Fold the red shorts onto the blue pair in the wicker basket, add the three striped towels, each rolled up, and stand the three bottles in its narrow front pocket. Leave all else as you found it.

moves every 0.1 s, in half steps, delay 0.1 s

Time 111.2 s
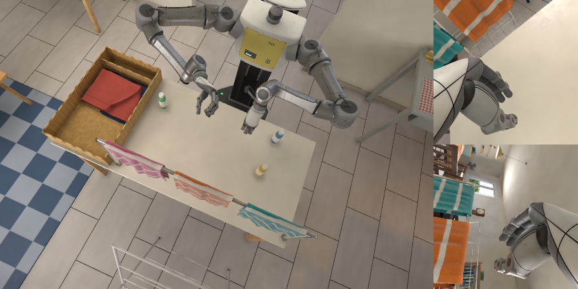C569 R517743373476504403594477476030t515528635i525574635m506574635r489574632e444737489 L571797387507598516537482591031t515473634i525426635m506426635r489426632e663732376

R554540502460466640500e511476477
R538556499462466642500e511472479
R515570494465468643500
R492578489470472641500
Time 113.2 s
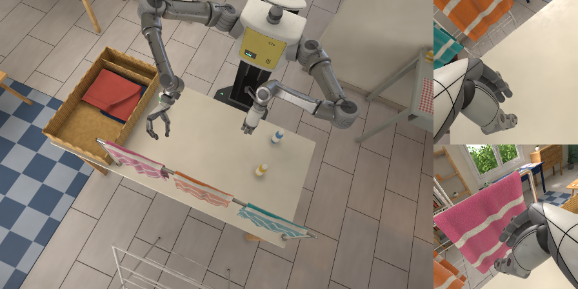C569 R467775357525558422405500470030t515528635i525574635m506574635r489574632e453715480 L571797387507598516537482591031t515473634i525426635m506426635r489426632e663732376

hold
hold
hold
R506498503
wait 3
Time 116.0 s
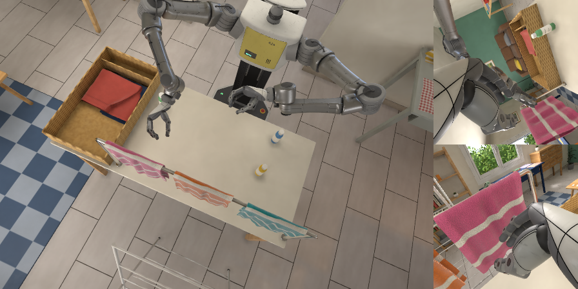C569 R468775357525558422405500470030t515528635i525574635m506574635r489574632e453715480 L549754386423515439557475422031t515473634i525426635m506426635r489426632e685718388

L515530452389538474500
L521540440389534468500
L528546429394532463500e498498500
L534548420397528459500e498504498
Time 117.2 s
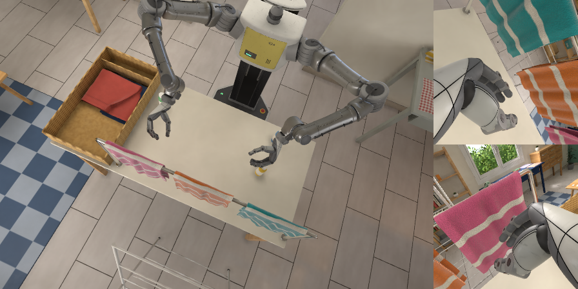C569 R468775357525558422405500470030t515528635i525574635m506574635r489574632e453715480 L575778330408535484466446577031t515473634i525426635m506426635r489426632e686716390

L558488419455498461500
L552486433462496466500
L542484445470496471500
L532484458477496477500
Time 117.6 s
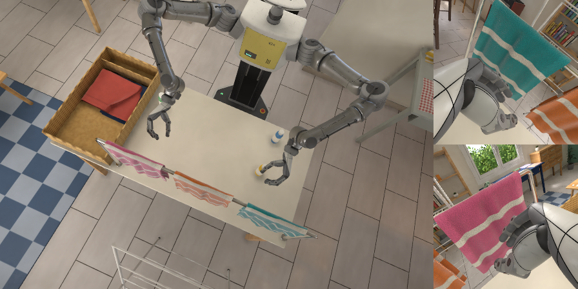C569 R468775357525558422405500470030t515528635i525574635m506574635r489574632e453715480 L588777312421553470456485589031t515473634i525426635m506426635r489426632e686715390

L524488473482496483500
L514492486489498490500
hold
hold
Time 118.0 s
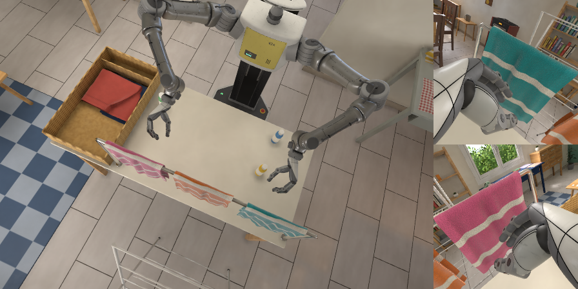C569 R468775357525558422405500470030t515528635i525574635m506574635r489574632e453715480 L593775305427558463454500589031t515473634i525426635m506426635r489426632e686715390

L499498504
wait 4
R502500502 L499500504
R502510502e503512492 L499508504e497520493
R502524502e503526492 L500524502e497534493
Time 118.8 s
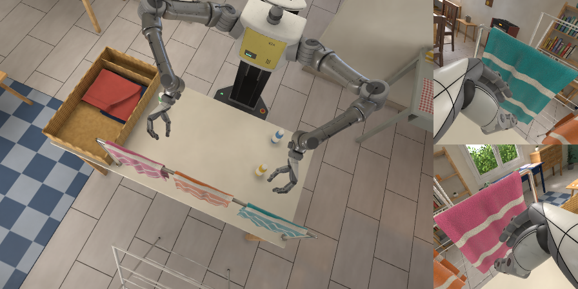C569 R468776357525558422405500470030t515528635i525574635m506574635r489574632e453716480 L593776306427558463454500589031t515473634i525426635m506426635r489426632e686716390

R500536502e501540494 L502536500e495542495
R500546502e501548492 L500546502e495546495
R500552502e499552492 L500552502e493552493
R502544502e501546492 L500544502e495548495
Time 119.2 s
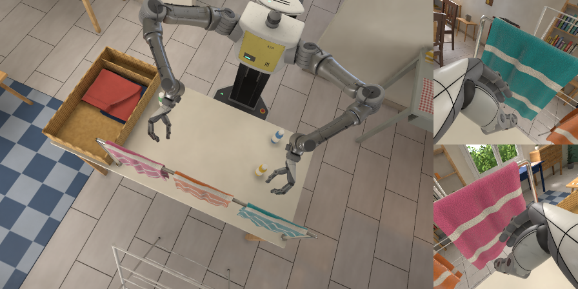C569 R468785357525558422405500470030t515528635i525574635m506574635r489574632e453725479 L593785306427558463454500589031t515473634i525426635m506426635r489426632e686726389

R502538502e503542494 L502538502e494542497
R501538504e501544494 L501538504e494542497
R501540504e501544494 L501540504e495544495
R500538502e501544492 L500540502e495544495
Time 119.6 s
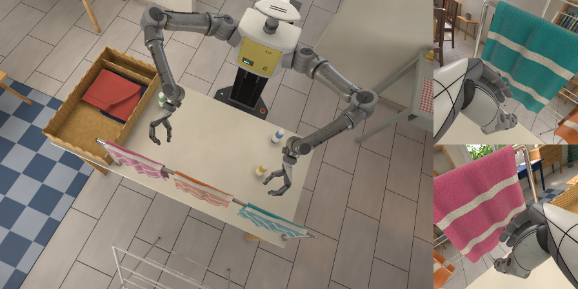C569 R468795357525558422405500470030t515528635i525574635m506574635r489574632e453735479 L593795306427558463454500589031t515473634i525426635m506426635r489426632e686735389

R500536500e501542494 L500536502e494540497
R500536502e503542494 L502534502e494540497
R501530504e503538496 L502530502e496540499
R501518504e503530496 L502520502e496530499
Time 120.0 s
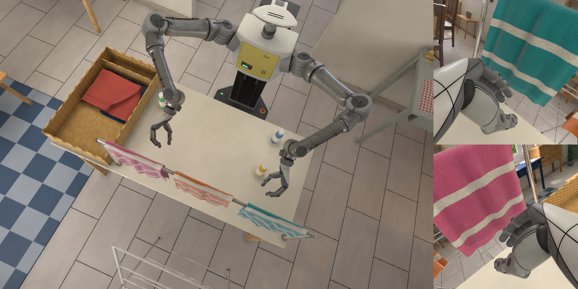C569 R468804357525558422405500470030t515528635i525574635m506574635r489574632e453743479 L593803306427558463454500589031t515473634i525426635m506426635r489426632e686744389

R502506502
hold
hold
hold
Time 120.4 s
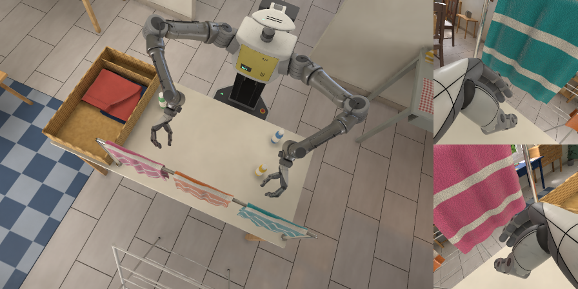C569 R468805357525558422405500470030t515528635i525574635m506574635r489574632e453745480 L593805306427558463454500589031t515473634i525426635m506426635r489426632e686745390

hold
R516500490t500499500i500501500m500501500r500501500 L481502503t500502500i500498500m500498500r500498500
R532500474498500500500t499495500i500505500m500505500r500505500 L461504506t499505500i500494500m500495500r500494500
R548504458t499494500i500506500m500506500r500506500 L438508507498500502500t499506500i500494500m500494500r500494500
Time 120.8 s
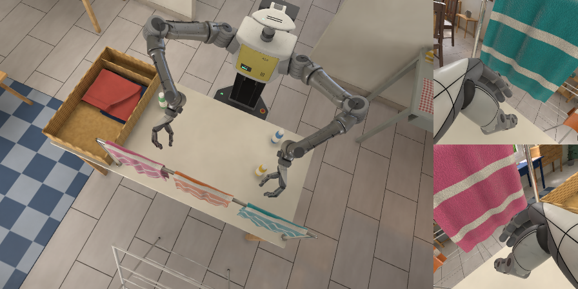C569 R472805354525557422405500469033t515526635i525575635m506575635r489576632e454745476 L589806306427558463454500589035t514475634i525424635m506424635r489423632e683746388

R560504448498502500500 L426510508
R562502446e539506427 L423512505500498502500
R558502448496500499500e540506433 L427508504
R550502451 L433506503498500502500
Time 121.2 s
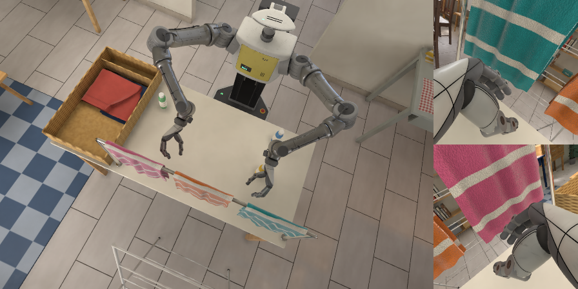C569 R484807342525556421405500470042t514522634i525580635m506580636r489580632e462746462 L572808306427556462453499589043t514479634i525420635m506420636r489419632e670748382

R543500454 L439506499e438510481
R534500458498500500500 L448506495498500502500
R528502462 L455504492
R517502464498500500500 L464502487500498502500
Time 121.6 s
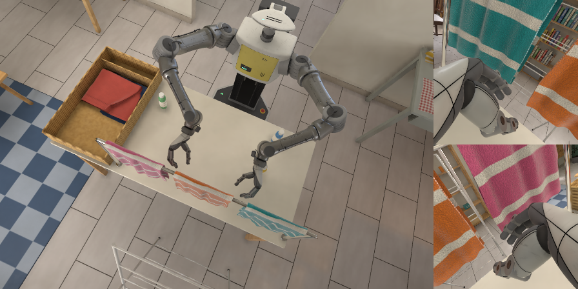C569 R492807332525555421405500470042t514522634i525580635m506580636r489581632e469749452 L560810305426555461454500589043t514479634i525420635m506420636r489419632e659750378

R509500467496500499500 L470502484
R503500468 L475502480498500502500
R498500469 L479500479
R496500469 L481500477
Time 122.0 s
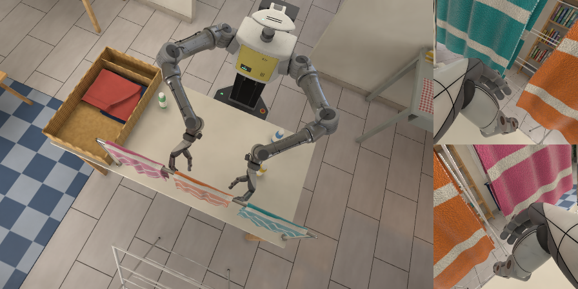C569 R493808324525554420405500470042t514522634i525580635m506580636r489581632e472751446 L554811300426554461453500589043t514479634i525420635m506420636r489419632e652753377

R494500471 L483500477
R494500471 L483498475500500500500
R494498473 L483498475
R493498479 L489498478
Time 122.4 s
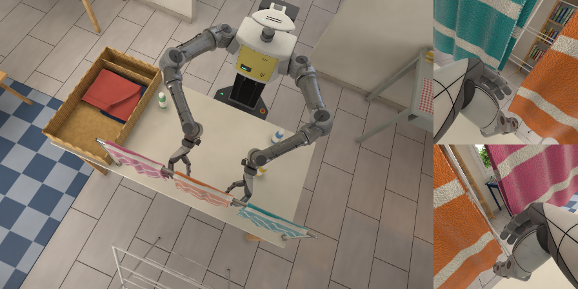C569 R492808317525554420405500470042t514522634i525580635m506580636r489581632e476754442 L550811294426555461454500589043t514479634i525420635m506420636r489419632e647755376

R494498487 L494498485
R497498495
hold
hold
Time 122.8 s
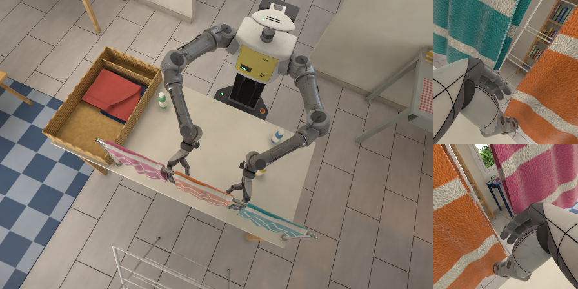C569 R490808315525554420405500470042t514522634i525580635m506580636r489581632e477755441 L549811292426554461454500589043t514479634i525420635m506420636r489419632e645756376

L500498502
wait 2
R500498502
hold
R499498504
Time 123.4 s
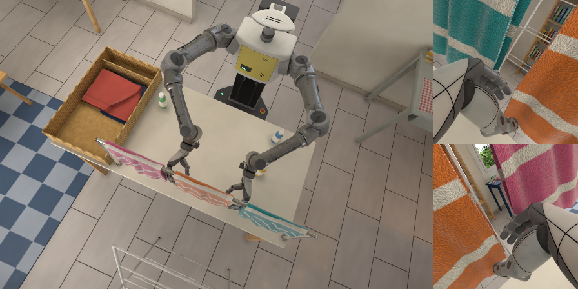C569 R490808315525554420405500470042t514522634i525580635m506580636r489581632e477755441 L549811292426554461453500589043t514479634i525420635m506420636r489419632e645756376

hold
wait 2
R504498501 L499498504
R506498499 L497498504
R508498499 L493498505
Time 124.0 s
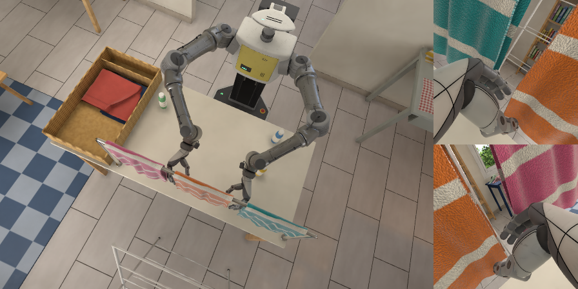C569 R491808314525554420405500470042t514522634i525580635m506580636r489581632e477755441 L549811292426554461454500589043t514479634i525420635m506420636r489419632e645756376

R510498497502500500500 L491498507e482500499
R512498498 L489496507
R512498498 L489496507
R513498496 L489498505
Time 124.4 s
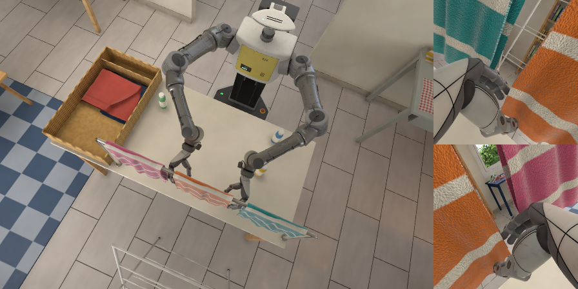C569 R493808313525555420405500470042t514522634i525580635m506580636r489581632e479755439 L546811292426554461454500589043t514479634i525420635m506420636r489419632e643755376

R513498494 L489498505
R511498495 L489498505
R509498495 L489498505
R509498495 L491498505
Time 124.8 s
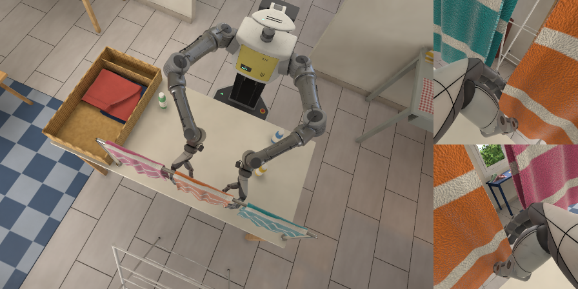C569 R495808311525555420405500470042t514522634i525580635m506580636r489581632e481756438 L544811293426554461453500589043t514479634i525420635m506420636r489419632e640755376

R507498497 L493498503
L496498501
hold
hold
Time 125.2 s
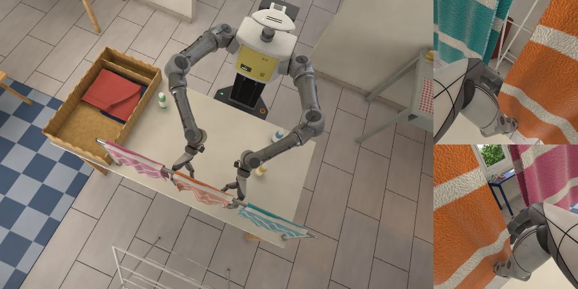C569 R496808310525555420405500470042t514522634i525580635m506580636r489581632e482756437 L543811293426554461454500589043t514479634i525420635m506420636r489419632e639756376

hold
hold
R502498502
L504498503
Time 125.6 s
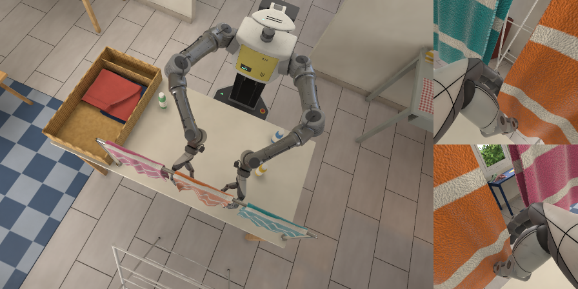C569 R496808310525555420405500470042t514522634i525580635m506580636r489581632e482756437 L543811293426554461454500589043t514479634i525420635m506420636r489419632e639756376

hold
hold
hold
Rt501503500m500499500r500499500 Lt500498500i500501500m500501500r500501500
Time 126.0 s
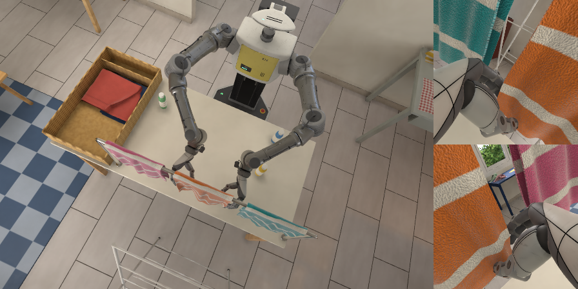C569 R496808310525555420405500470042t514522634i525580635m506580636r489581632e482756437 L543811293426554461453500589043t514479634i525420635m506420636r489419632e640756376

Rt501507500i500497500m500496500r500496500 Lt501494500i500504500m500504500r500505500
Rt501507500i500495500m500495500r500494500 Lt501494500i500505500m500505500r500506500
Rt501506500m500495500r500494500 Lt501495500i500505500m500505500r500506500
Rt501505500i500495500m500495500r500494500 Lt501496500i500505500m500505500r500506500
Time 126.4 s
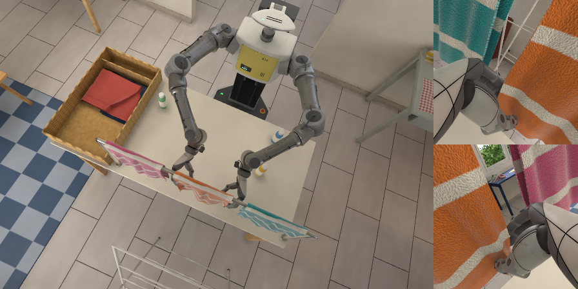C569 R496808310525555420405500470030t515529634i525576635m506575636r489575632e482756437 L543811293426554461453500589032t515473634i525425635m506424636r489425632e640756376

Rt501505500i500495500m500495500r500494500 Lt501496500i500505500m500505500r500506500
Rt501504500i500495500m500494500r500494500 Lt501496500i500505500m500505500r500506499
Rt501504500i500495500m500494500r500494500 Lt501496500i500505500m500505500r500506499
Rt501505500i500495500m500494500r500494500 Lt501496500i500505500m500505500r500506500
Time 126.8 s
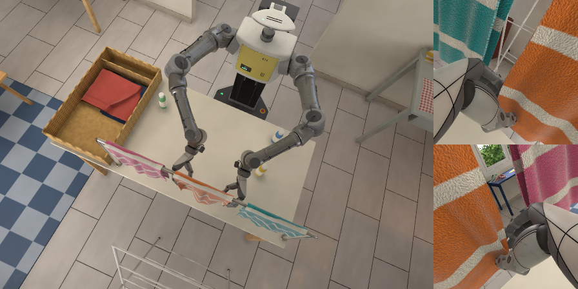C569 R496808310525555420405500470019t516534635i525570635m506568636r489567632e482756437 L543811293426554461453500589021t515468634i525431636m506431636r489433631e640756376

Ri500495500m500494500r500494500 Lt501496500i500506500m500506500
Rt501505500i500495500m500494500r500494500 Lt501496500i500506500m500506500r500505500
Rt501505500i500495500m500494500r500494500 Lt501496500i500506500m500506500r500506500
Rt501505500i500495500m500494500r500494500 Lt501496500i500506500m500506500
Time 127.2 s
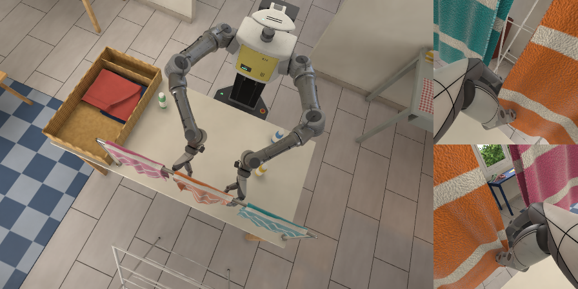C569 R496808310525555420405500470007t517539635i525564636m506561636r489560632e482756437 L543811293426554461453500589009t516464634i525438636m506438636r489440631e640756376

Rt501506500i500494500m500494499r500494500 Lt501495500i500506500m500506500r500505500
Rt501507500i500494500m500493499r500494499 Lt501495500i500507500m500506500r500506500
Rt501504499i500493500m500492499 Lt501494500i500507499m500506500r500506500
Ri499492499m500491498r500497500 Lt501493499i499507498m500506499
